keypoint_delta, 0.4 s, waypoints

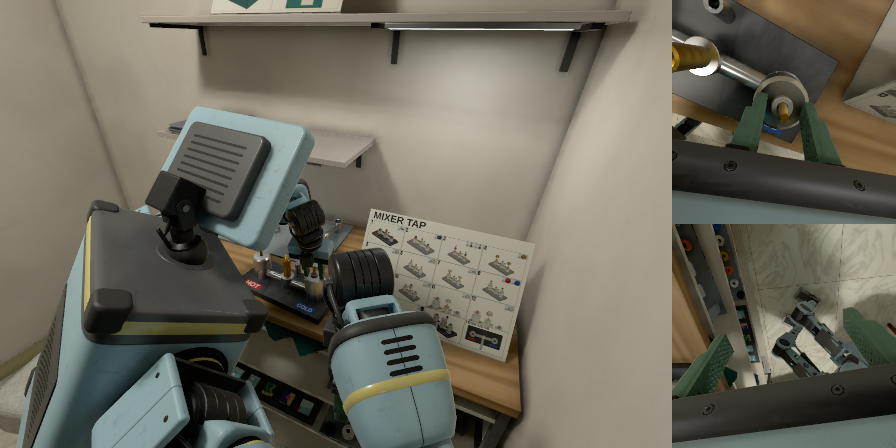R 34 470 313, 0 100 0, -30 0 -95, 110. L -53 573 701, 6 98 20, 96 0 -27, 33. Base. Camera 687, 1 51 86, 100 -1 0

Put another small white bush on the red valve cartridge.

R500500500 L498464503504500500495500502 B500500500
